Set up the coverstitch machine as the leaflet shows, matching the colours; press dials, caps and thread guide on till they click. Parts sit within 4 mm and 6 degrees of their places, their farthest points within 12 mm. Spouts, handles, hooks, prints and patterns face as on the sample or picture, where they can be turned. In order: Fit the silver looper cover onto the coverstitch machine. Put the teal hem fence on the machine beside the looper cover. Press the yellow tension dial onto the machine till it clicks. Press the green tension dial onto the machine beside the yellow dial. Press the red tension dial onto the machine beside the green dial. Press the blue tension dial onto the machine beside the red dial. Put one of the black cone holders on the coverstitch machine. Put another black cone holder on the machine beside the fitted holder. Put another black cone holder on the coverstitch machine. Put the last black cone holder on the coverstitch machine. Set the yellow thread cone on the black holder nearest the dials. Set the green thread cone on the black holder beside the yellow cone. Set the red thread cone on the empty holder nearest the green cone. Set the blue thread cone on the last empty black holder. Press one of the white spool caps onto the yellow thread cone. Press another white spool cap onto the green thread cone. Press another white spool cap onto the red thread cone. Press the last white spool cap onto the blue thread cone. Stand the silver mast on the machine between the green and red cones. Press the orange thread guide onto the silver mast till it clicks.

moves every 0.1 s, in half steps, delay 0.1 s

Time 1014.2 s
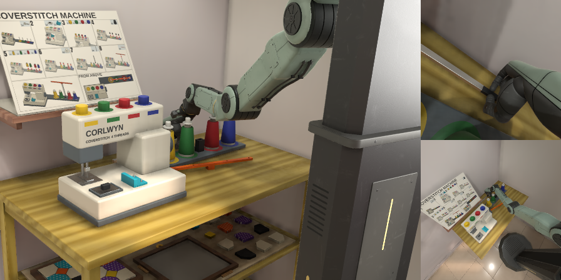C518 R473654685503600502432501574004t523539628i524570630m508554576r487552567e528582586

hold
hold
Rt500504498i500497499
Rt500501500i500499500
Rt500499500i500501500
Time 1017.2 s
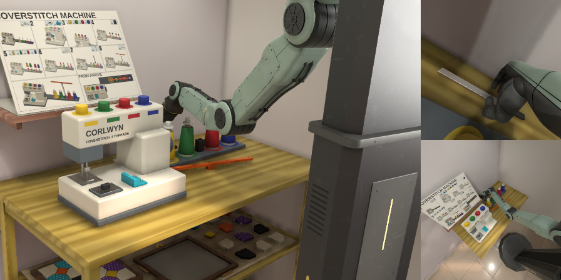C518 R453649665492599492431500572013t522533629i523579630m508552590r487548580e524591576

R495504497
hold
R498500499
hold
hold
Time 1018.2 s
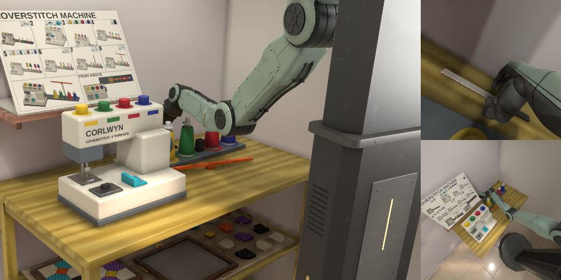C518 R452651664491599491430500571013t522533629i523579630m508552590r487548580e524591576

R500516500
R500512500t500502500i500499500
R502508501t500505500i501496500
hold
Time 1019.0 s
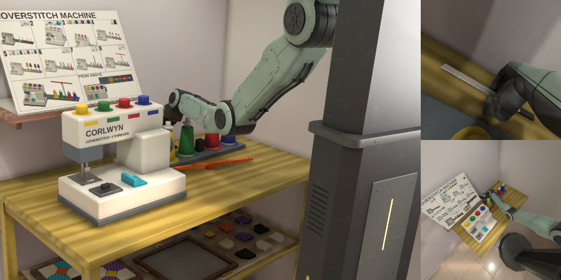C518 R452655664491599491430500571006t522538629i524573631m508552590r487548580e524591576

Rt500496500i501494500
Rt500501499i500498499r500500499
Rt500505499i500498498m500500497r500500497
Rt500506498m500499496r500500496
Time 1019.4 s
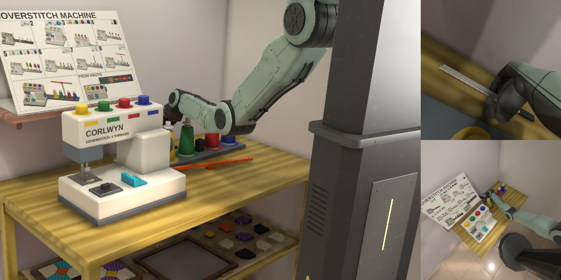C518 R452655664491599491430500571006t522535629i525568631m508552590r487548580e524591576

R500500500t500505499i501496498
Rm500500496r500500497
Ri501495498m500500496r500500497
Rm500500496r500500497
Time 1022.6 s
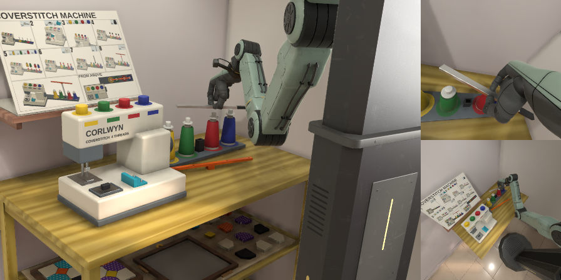C518 R513611673483598494468500595004t523538628i525569631m508554576r487551567e549598576

R596540494499520502500
R591548493499520502500
R586554490499520502500
R582558492500522500500
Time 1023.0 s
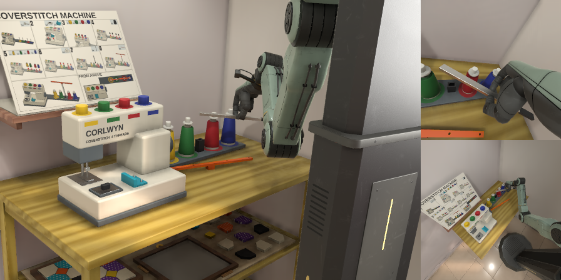C518 R537621672479598496486501599004t523538628i525569631m508554576r487551567e559605566

R579564495501522498500
R569572498501522498500
R558576505501524498500
R539564513501522498500
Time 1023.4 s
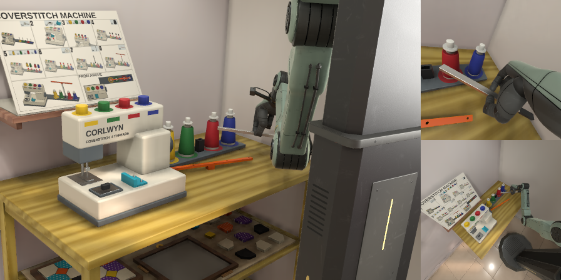C518 R552634671479598500500501600004t523538628i525569631m508554576r487551567e562608560

R523550516501518498500
R511534516501512498500
R503520514501508498500
R501510510501506498500
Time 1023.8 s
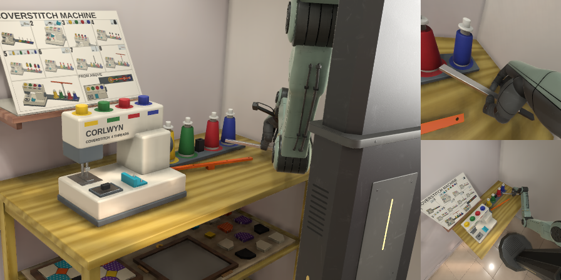C518 R558646674479598502514501599004t523538628i525569631m508554576r487551567e563609558

R500506504
R499502502501502498500
R499500502
hold
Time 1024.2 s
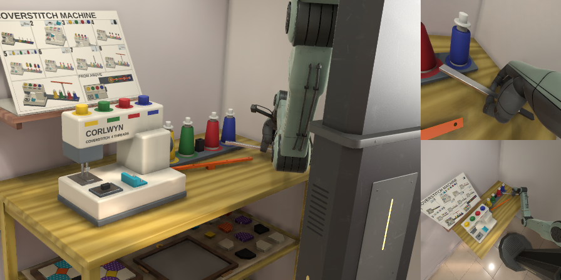C518 R559648675480598503517500599004t523538628i525569631m508554576r487551567e562609559

hold
hold
R500506500
R498512499
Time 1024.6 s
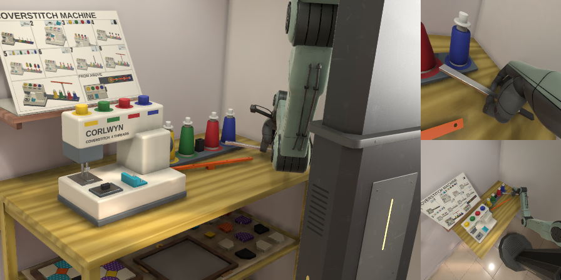C518 R559649676481598504517500599004t523538628i525569631m508554576r487551567e562609559

R498514499
R500514500
R500514500
R500510500
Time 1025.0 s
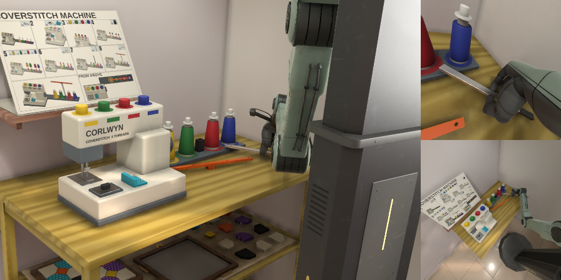C518 R558652676481598503517500599004t523538628i525569631m508554576r487551567e562609558

R500504500
R500502500
hold
hold
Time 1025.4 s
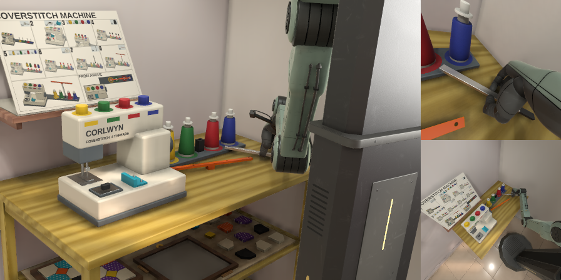C518 R558653676481598504517500599004t523538628i525569631m508554576r487551567e562609558

R500502500t500503499i501497499
Rt500501500i500499500
Rt500499500i500501500
hold
Rt500499500i500501500
Rt500499500i500501500
Rt500496500i499503500
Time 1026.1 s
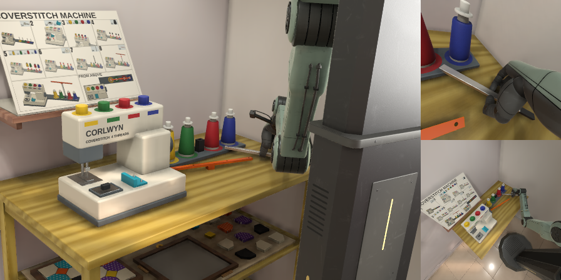C518 R558653676481598504517500599006t522537628i525570631m508554576r487551567e562609558

Rt500493501i498509500m500499504r500499504
Ri499509500m500499508r500497507
Rt500498500m500498509r500497508
Rt500501500m500500507r500499507
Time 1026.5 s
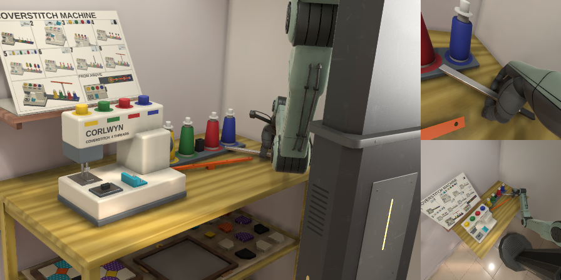C518 R558653676481598503517500599016t522531629i523578631m508553580r487550571e562609558

Rt500502500m500500505r500500505
Rt500502500m500501504r500500504
hold
R500498500r500500501
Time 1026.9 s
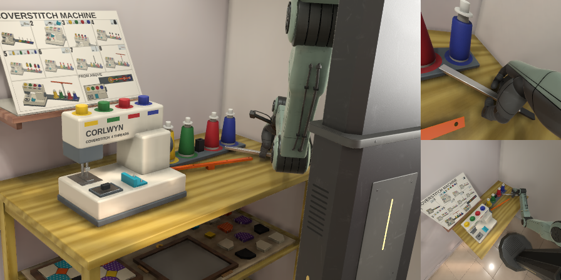C518 R558653676481598504517500599015t522532629i523580631m508552588r487548579e562609558

R500492500
R500484500
R500468500
R500452500
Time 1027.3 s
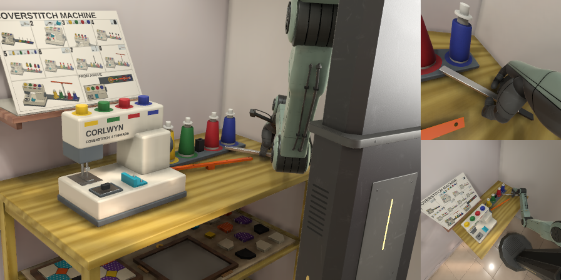C518 R558652676481598504517500599015t522533629i523580631m508553590r487548580e562609558

R500454500
R500464500
R498476499
R500486500
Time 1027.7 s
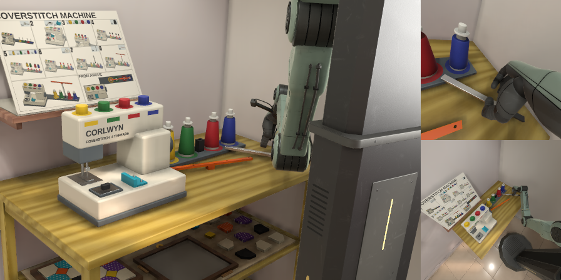C518 R558641676481598504517499599015t522533629i523580631m508553590r487548580e562608560

R500494500
hold
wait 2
Rt500497505i499505507m499500505
Rt500485515i500518517m499502524
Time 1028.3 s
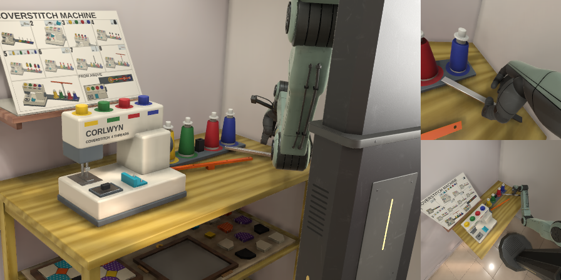C518 R558640676481598503517500599015t522533629i523580631m508553590r487548580e562608560

Rt501469519i501534518m498526549
Rt499463513i504536509m500564551
Rt499471504i506520502m501561533
Rt497485499i506506500m502543510
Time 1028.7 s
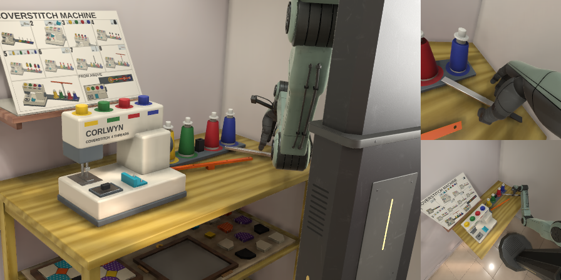C518 R558640676481598504517500599075t523503649i524615650m506579641r487548580e562608561

Rt498494498i504504499m501519500
hold
Ri501503499
hold
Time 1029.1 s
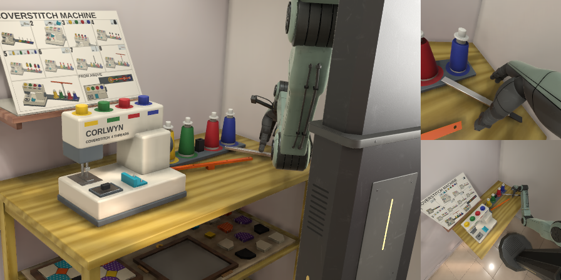C518 R558640676481598504517500599115t520488647i530624649m508624650r487548580e562608561

Rt500504501i500497501m500499500
R498500499t500510502i500492501m500495500
R496500500t500513501i500490501m500492500
R493500500499500497500t500513501i500490500m500490500
R489500503500500496500t499511500i500490500m500490500
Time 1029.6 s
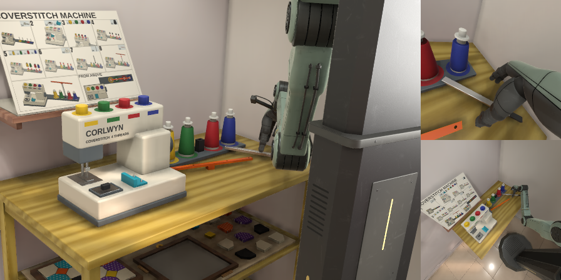C518 R558640676481598504517500599103t520496649i530617650m508620650r487548580e562608560

R486500503500500496500t499510500i500490500m500489500
R487500502t500511500i500490500m501489500
R487498502499500497500t500511500i500490500m501489500
R487498502500500496500t500510500i500489500m500489500
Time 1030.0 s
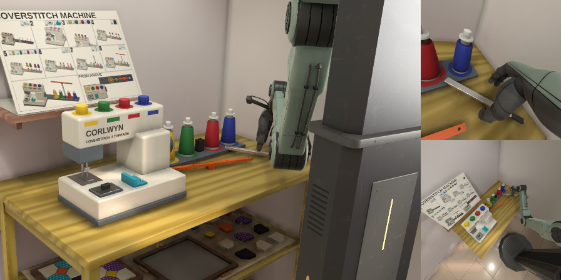C518 R555640676483599503517499599076t519510649i530604650m508607650r487548580e561608561

R487500502500500496500t500509500i500489500m500489500
R487500502500500496500t500508500i500489500m500489500
R487500502t500508500i500489500m500489500
R487500502501500498500t500509500i500494500m500489500
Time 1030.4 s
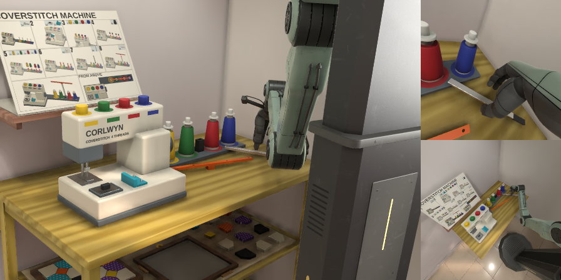C518 R552640677487599504517499599048t519523649i530589650m508591650r487548580e559608561

R487500502500500496500t500503500i500494500m500495500
R487500502500500496500t500503500m500495500
R486500503500500496500i500498500m500499500
R486502503t501506499i500497499m500497499r500500498
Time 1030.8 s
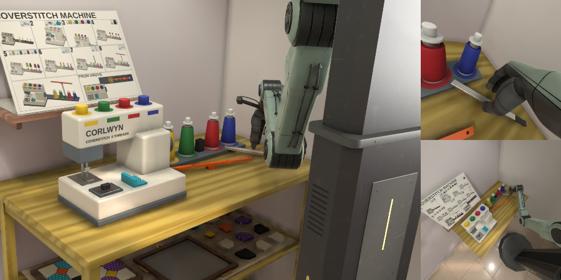C518 R550640677489599504517498599035t519529649i530582650m508583650r487548580e558608561

R487502502499500497500t500502500i500499500m500499500r500500501
R487500502500500496500i501500500m500500501r500500501
R487500502
R490502501501500498500
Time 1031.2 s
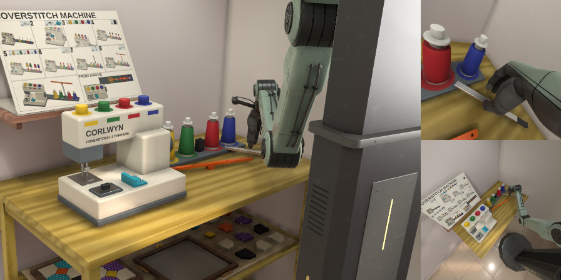C518 R547641678492600504517497598030t520532649i530580650m508581650r487548580e556607562

R496500500501500498500m500499500
R498500499
hold
hold
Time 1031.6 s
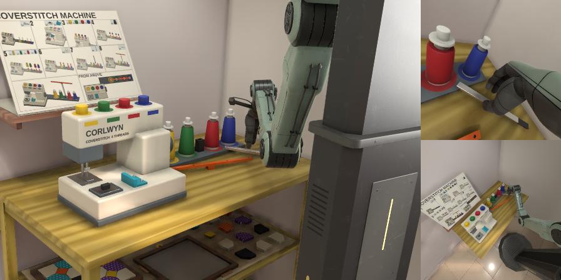C518 R546641678493600505517496598031t519531649i531581650m508581650r487548580e555607562

hold
R498508499498498499500
R497516498
R497522498500498500500
R499524497
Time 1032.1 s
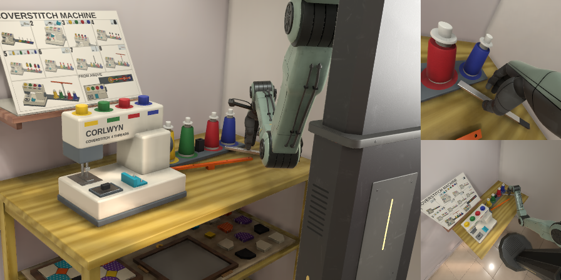C518 R546643677494600504516497599030t519531649i531581650m508580650r487548580e555608561

R501522498
R500516500t500503500i500498500m500497500
R500510500t500506500i500494500m500494500
R500506500t500506500m500494500
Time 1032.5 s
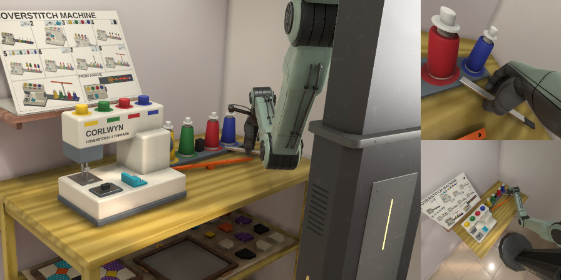C518 R546647677494600504516497599028t519533649i531580650m508579650r487548580e555608560

Rt500505500i499494500m500494500
Rt500505500i499494500m500494500
Rt500505500i500494500m500494500
Rt500501500i500494500m500498500
